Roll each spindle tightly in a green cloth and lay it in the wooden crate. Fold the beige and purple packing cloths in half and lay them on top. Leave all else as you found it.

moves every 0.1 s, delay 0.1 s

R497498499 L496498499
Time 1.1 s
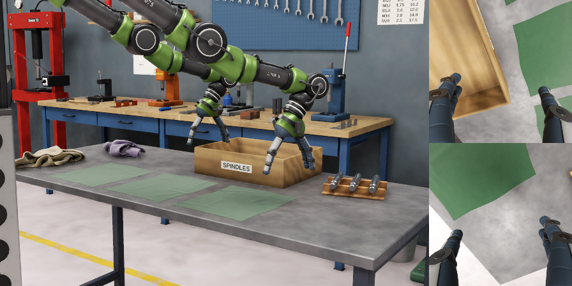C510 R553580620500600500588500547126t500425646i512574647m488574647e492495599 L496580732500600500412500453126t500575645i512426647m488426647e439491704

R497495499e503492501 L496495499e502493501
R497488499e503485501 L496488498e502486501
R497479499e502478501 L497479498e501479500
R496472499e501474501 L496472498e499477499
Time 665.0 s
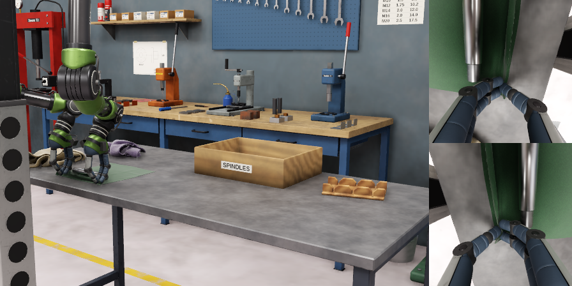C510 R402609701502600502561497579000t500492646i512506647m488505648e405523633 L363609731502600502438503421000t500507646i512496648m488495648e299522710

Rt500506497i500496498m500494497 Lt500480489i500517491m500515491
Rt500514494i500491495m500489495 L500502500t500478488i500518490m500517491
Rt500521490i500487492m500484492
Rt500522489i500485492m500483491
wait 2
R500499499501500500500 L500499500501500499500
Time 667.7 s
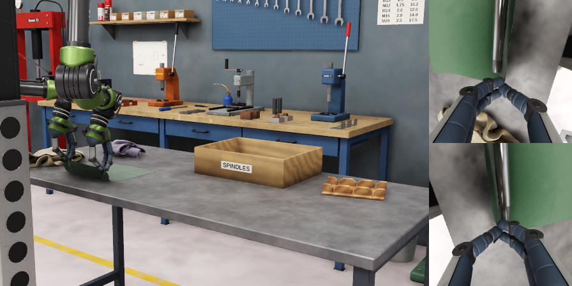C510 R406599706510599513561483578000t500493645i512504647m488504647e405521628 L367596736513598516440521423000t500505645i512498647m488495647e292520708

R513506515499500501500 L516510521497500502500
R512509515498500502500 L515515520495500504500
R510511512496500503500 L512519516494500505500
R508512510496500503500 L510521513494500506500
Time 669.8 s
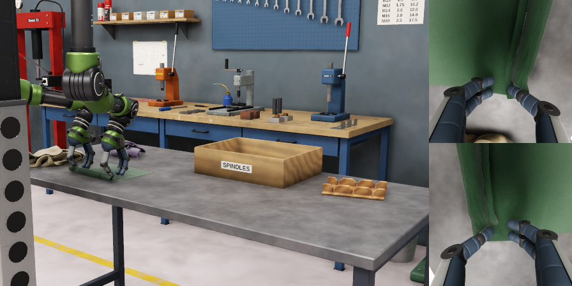C510 R414607717504600506561493579026t500478645i512521647m488521646e405524647 L376608748504600505438506421026t500522645i512479646m488478647e315524717

R510501512 L508499510
R510499512t500500501m500499500 L508498510t500499500
R509496511501500499500t500505500m500499500 L507496508501500499500t500496500
R507494509502500498500t500507500 L506494507502500498500
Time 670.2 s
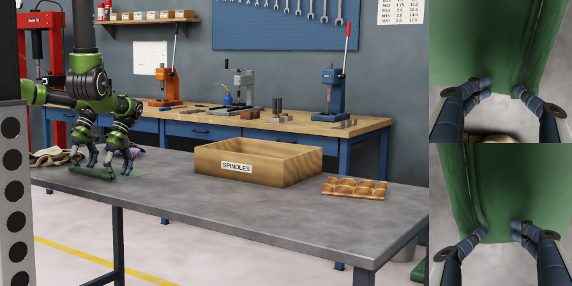C510 R418608721504600505561494579037t500469646i512523647m488524647e406525652 L379608751504600505438506422034t500529645i512477646m488477646e318525719

R504490506503500497500 L504490505503500497500t500497500
R501486503505500497500 L502486503505500496500
R499484499505500496500 L499484499505500496500
R497484496505500496500 L498484497505500496500
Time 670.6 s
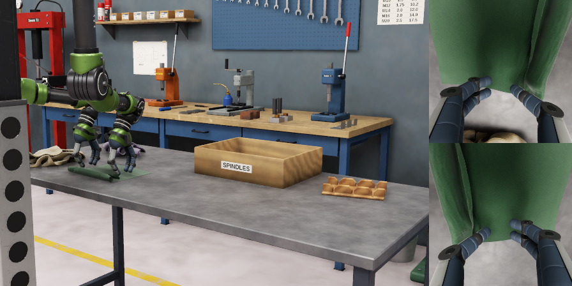C510 R420605724506599508561490578030t500475646i512523647m488523647e407525652 L381605753506600508439510422030t500525645i512477646m488477646e318525718

R497488496504500497500 L497488496504500497500
hold
hold
hold
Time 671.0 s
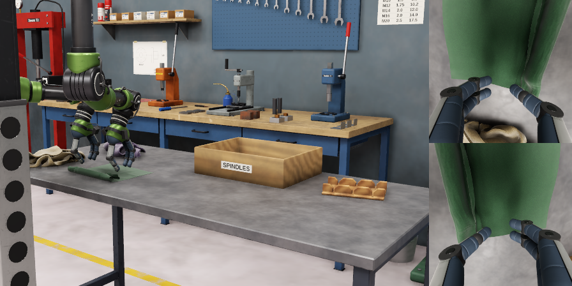C510 R419601723510599513561484578030t500476646i512523647m488523647e405524647 L380601753510599513439516422030t500524645i512477646m488477646e314524716

hold
L499500499
R498500497 L498500497 B502500500
R497500495 L497499495 B504500500
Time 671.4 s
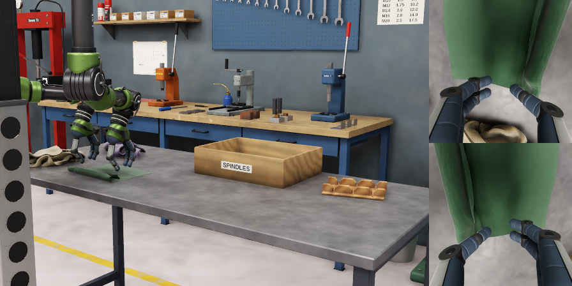C510 R419601723510599513561484578030t500476646i512523647m488523647e405524647 L381601753510599513439516422030t500524645i512477646m488477646e313524716

R495500493 L496499493 B507500500
R495500492 L495500492 B509501500
R493500490 L493500490 B511501500
R492500488 L492500489 B512501501
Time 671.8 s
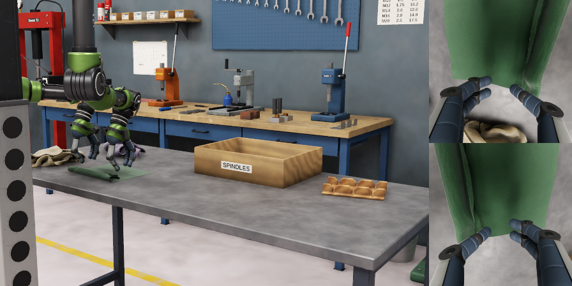C510 R419601723510599513561484578030t500476646i512523647m488523647e406524647 L381601753510599513439516422030t500524645i512477646m488477646e313524717

R490499486 L490500486 B513500501
R490499484 L490500484 B515501500
R489499483 L489500483 B516501500
R489500482 L489500483 B516501500
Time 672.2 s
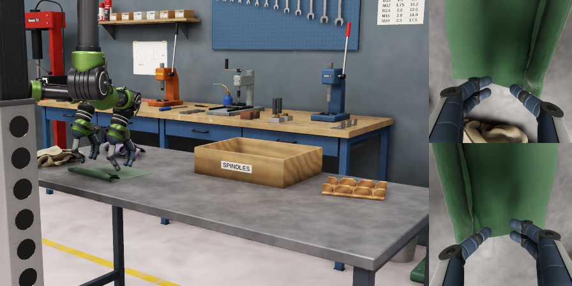C510 R419601723510599513561484578030t500476646i512523647m488523647e409524647 L381601753510599513439516422030t500524645i512477646m488477646e312524720

R488500483 L488500483 B516500501
R488500482 L488499482 B517501501
R488500482 L488499482 B517501501
R488500483 L489500483 B516501500
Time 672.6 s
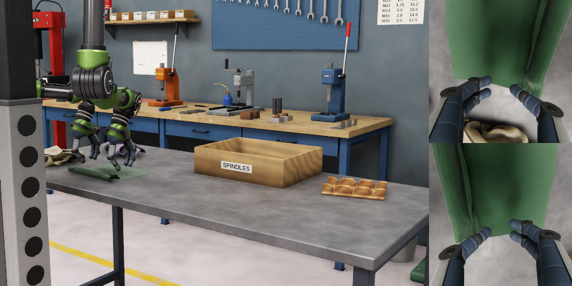C510 R420601724510599513561484578030t500476646i512523647m488523647e412523647 L381601754510599513439516422030t500524645i512477646m488477646e311523723

R489500484500501500500 L489500484 B515501500
R490500485 L490500485 B514501500
R491499486 L491499486 B512500500
R492499488 L491500488 B510500500
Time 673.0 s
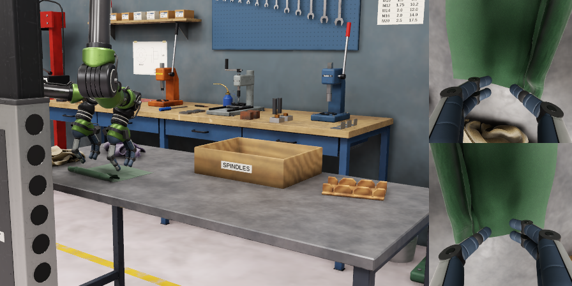C510 R420601724510599513561484578030t500476646i512523647m488523647e416522647 L381601754510599513439516422030t500524645i512477646m488477646e309522727

R493500489 L493500489500501500500 B509500500
R494500491 L494499492 B507501500
R496500494 L496499494 B505500500
hold
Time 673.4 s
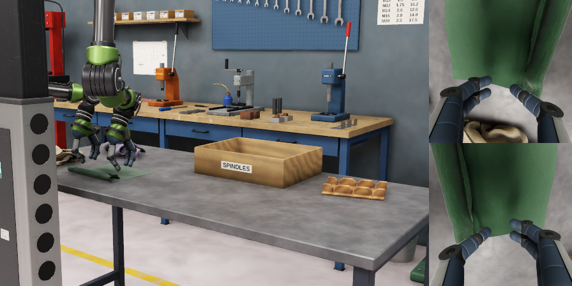C510 R420601723510599513561484578030t500476646i512523647m488523647e419521647 L381601753510599513439516422030t500524645i512477646m488477646e308521730

R498499498
hold
L499500499
hold
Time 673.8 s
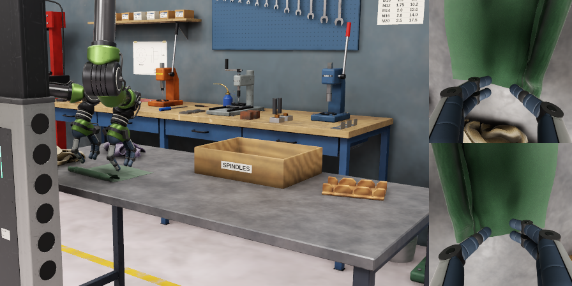C510 R419601723510599513561484578030t500476646i512523647m488523647e419521646 L381601753510599513439516423030t500524645i512477646m488477646e308521731

R500500500
hold
hold
hold
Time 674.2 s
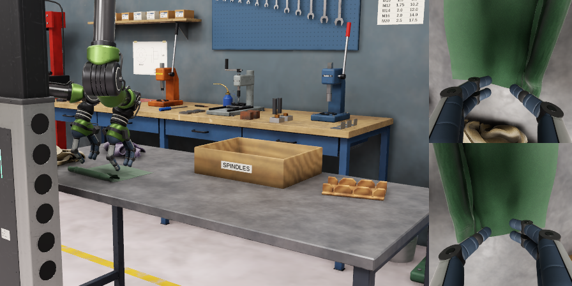C510 R419601723510599513561484578030t500476646i512523647m488523647e419521646 L381601753510599513439516423030t500524645i512477646m488477646e308521730

R496500499501500502500t500499500i500501500m500502500 L500500496499500498500t500502500i500497500m500497500
R493500497503499504500t500495500i500505500m500506500 L499500493497500497500t500505500i500494500m500494500
R487500496504498507500 L499500488494501494500
R483499495506498510500 L499499484492501492500
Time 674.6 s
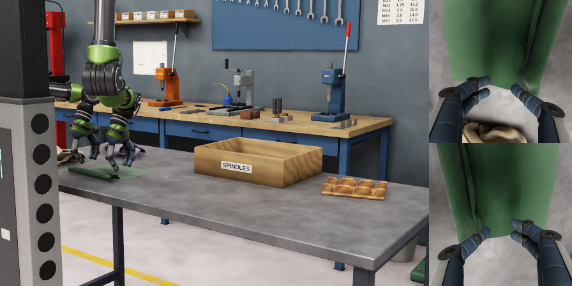C510 R418601723507599514561484578035t500473646i512526647m488526647e419521646 L381601752512599511439516422036t500527645i512474646m488474646e307520730

R479499494507497512500 L498499480490501490500
R476499493508497514500 L498499477489501489500
R474500492509497514500 L498500476488501488500
R474500492509497515500 L499500475487502488500
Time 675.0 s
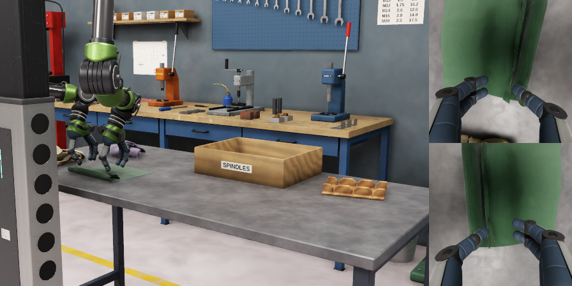C510 R412601721496598521561486578040t500471646i512528647m488529647e418519641 L381601746521598502440514422040t500529645i512471646m488471646e303519727

R476500493509497514500 L499500477488501488500
R478500494508497513500 L499500479489501489500
R482500495507498511500 L499500483491501491500
R486500496505499509500 L499500487493501493500
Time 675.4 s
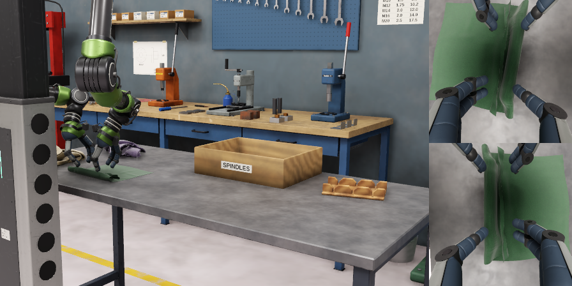C510 R403601719478593530560488579040t500471646i512528647m488529647e417517636 L381601738535593487440512421041t500529645i512471646m488471646e300517724

R492500498 L500500492
R496500499
hold
hold
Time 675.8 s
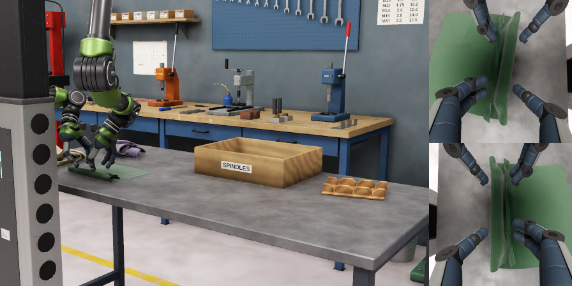C510 R400601718472590533560489579040t500471646i512528647m488529647e416516634 L381601735539590483440511421041t500529645i512471646m488471646e299516722

hold
R500504500498499501500 L500504500498500501500
R500508500497499502500 L500508500497500502500
R500512501496500503500 L500512500495500503500
R501514501496500504500 L501514501495500503500
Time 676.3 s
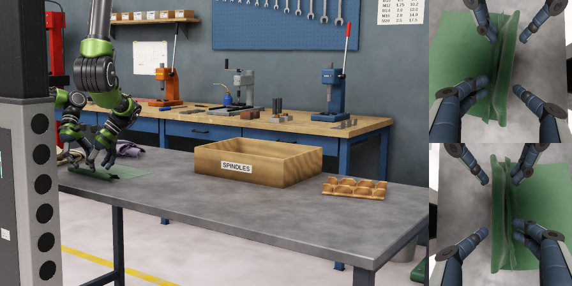C510 R400602718471590532560491580040t500471646i512528647m488529647e416517636 L381602735539590481440509420041t500529645i512471646m488471646e300517722

R501514501496500503500 L500514501496500503500
R501512501497500502500 L500513500
R500509500497500502500 L500509500498500502500
R500506499497500502500 L500506500498500502500
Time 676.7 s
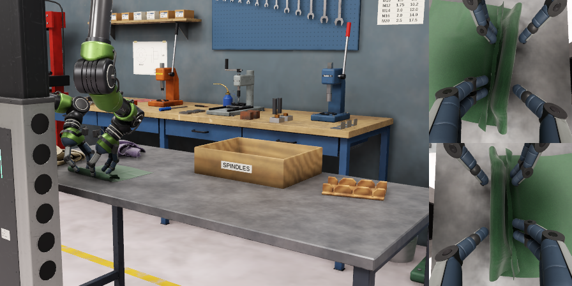C510 R400607718468591528560497580040t500471646i512528647m488529647e415518640 L381607735536590477440503420041t500529645i512471646m488471646e304518723

R500503500
hold
hold
hold
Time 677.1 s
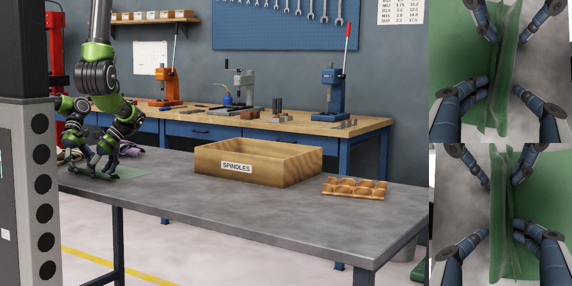C510 R400608718467591526560499580040t500471646i512528647m488528646e415519642 L381608735534591475440501420040t500529645i512471646m488472646e306519724

hold
R501500501498500502500t500506500i500495500m500495500 L501500501498500502500t500496500i500504500m500504500
R502500502496500503500 L502500502496500503500
R503499503493500505500t500506500i500495500 L503499503493500505500t500496500i500504500
R504499504491500507500t500505499i500495500m500495500 L504499504491500506500t500496500i500504500m500504500
R504499505490500508500m500495500 L504499504490500507500t500496500i500504500
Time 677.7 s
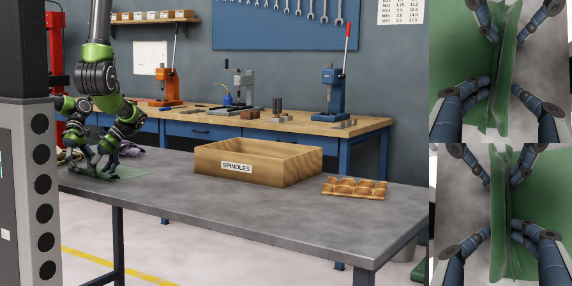C510 R400608719465591524560502580033t500475646i512524647m488526646e415520644 L381608735533591473440498420035t500526645i512474646m488474646e308520724

R504499504490500508500t500512496i500492498m500492498 L504499504490500508500t500496500i500504500m500504500
R503499503491500506500t500521491i500485494m500485495 L503499503492500507500t500501500i500500501m500499500
R502499503493500504500t500522491i500483494m500484495 L502499502494500505500t500489497i500508498m500508499
Rt500515495i500490497m500489497 Lt500478491i500517494m500516495
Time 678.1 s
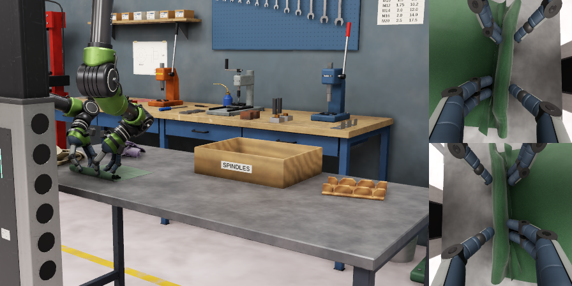C510 R402607720457589513559517579020t500482644i512518645m488520646e415522652 L382607737525589463441484421027t500523645i512478646m488478646e315522728

R500501500498500501500t500507498i500496499m500493498 Lt500473487i500521491m500520493
Rt500501501i500500501m500497500 Lt500481492i500513496m500517495
Rt500500501i500501501m500498500 Lt500489497i500505499m500512497
R500502499t500500501i500502501m500499500 L500502500t500497500i500500501m500507498
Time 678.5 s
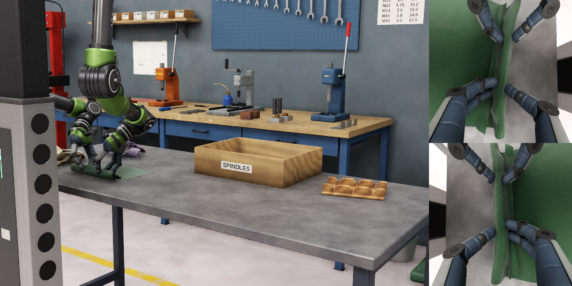C510 R402607720455589510559521578017t500484644i512516645m488520646e415523654 L383607737523589460441480422014t500515642i512487643m488479646e317522728

Lt500500501i500497501m500504499
Rt500500501m500499500 Li500497502
Rt500499500i500501501m500501500 Lt500502501i500495502m500501500
Lt500502502i500495502m500500501
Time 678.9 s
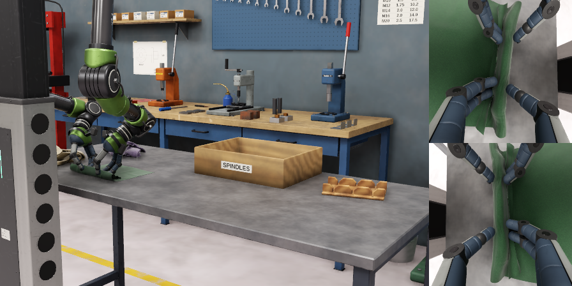C510 R402607720455589510559521578020t500482645i512518646m488520646e415523654 L382607737523589460441480422017t500518644i512486645m488480646e317523729

Rm500501500 Lt500502501
Rt500501500
Lt500499500
hold
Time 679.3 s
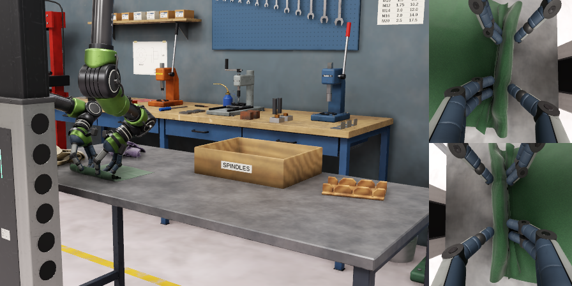C510 R402607720455589510559521578021t500481645i512519647m488520646e415523654 L383607737523589460441480422022t500521645i512481647m488480646e317523729

Rm500500501
hold
R500500500501500499500 L500500499501500499500
R500499500504500497500 L500499499503500497500i500501500
R500498501507500496500 L500498499505500496500
R500497501507500495500 L500498500506500496500
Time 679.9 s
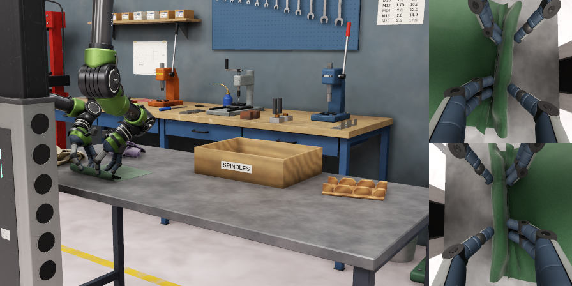C510 R402607720457589512559518579021t500481645i512519647m488520647e415522654 L383607737524589462441482421022t500520646i512481647m488480647e316522728

R501497502505500496500 L502497502505500496500
R503497503503500497500 L503497503504500497500m500501500
R504497504502500499500 L504497505t500499500
R505497506502500499500t500497500i500502500 L505497506
